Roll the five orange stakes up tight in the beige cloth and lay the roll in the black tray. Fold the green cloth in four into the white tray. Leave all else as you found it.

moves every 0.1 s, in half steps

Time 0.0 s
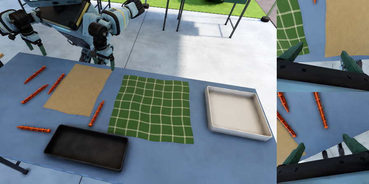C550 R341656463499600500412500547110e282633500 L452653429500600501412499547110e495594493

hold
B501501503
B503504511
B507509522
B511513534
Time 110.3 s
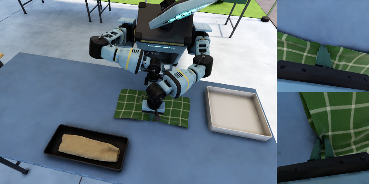C550 R522689406499600493487493401011e448621429 L519689364500600500401500513000e583630407

R498508500502500500496
hold
R500508500502500500497
hold
hold
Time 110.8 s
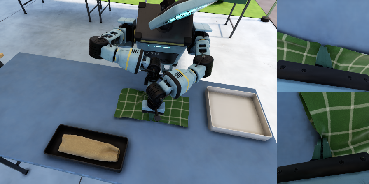C550 R522689406499600493487493401003e448621429 L519689364500600500401500512000e584630407

L500502498
hold
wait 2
L500500498
hold
hold
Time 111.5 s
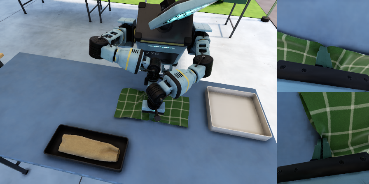C550 R522689406499600493487493401003e448621429 L519689364500600500401500513000e583630407

hold
L500502500500500500536
hold
hold
hold
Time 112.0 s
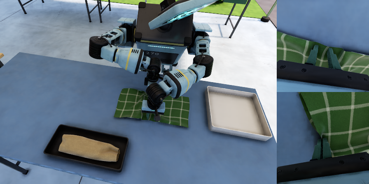C550 R522689406499600493487493401003e448621429 L519689364500600500401500513034e583630407

hold
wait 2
L500492500
L500480500
L500486504
L499504508
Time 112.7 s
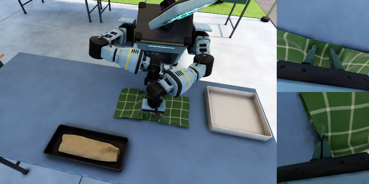C550 R522689406499600493487493401003e448621429 L519686364500600500401500512036e584629407

L499518508
L502522502
L502518500
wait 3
L500512498
hold
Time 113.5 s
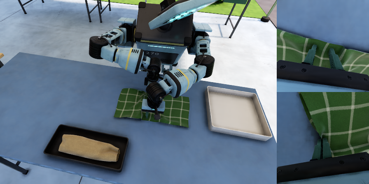C550 R522689406499600493487493401003e448621429 L519689366500600500401500513036e585630407

L500514500
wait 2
L500514498500500500493
L500514496
L500514496502500500493
hold
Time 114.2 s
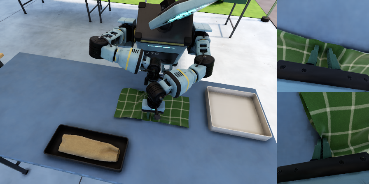C550 R522689406499600493487493401003e448621429 L519689365500600500401500513024e585630407

L500514498500500500493
hold
L500514498502500500493
hold
L500514500502500500495
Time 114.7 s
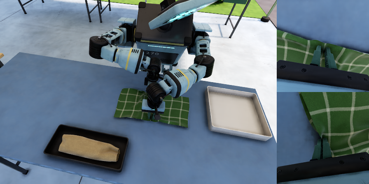C550 R522689406499600493487493401003e448621429 L519689365500600500401500512013e585630407

hold
L500514500500502500497
hold
hold
hold
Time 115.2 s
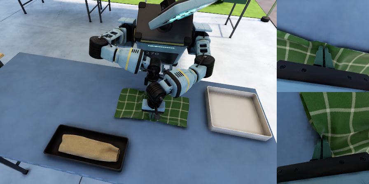C550 R522689406499600493487493401003e448621429 L519689365500600499401500513003e585630407

L500514498502500500497
R498504500 L500510500
R498478502 L500486500
R496444504 L498454502
R485418511 L487422509500500502500
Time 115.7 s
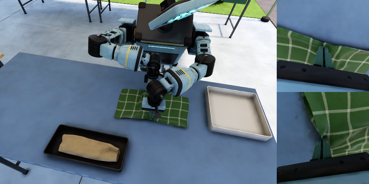C550 R521681406499600494487494401003e448618430 L519682365500600500401499513002e585628407

R473408520e474454528 L479408519502500506500
R456408531504500500500e459454537 L464408530503500520500e509456509
R445414538506500500500e449462545 L451412537504500532500e526462504
R439420544508500501500e445470548 L445414542504500536500e526474500
R437422544508500501500e447474551 L443416544506500536500e520478501
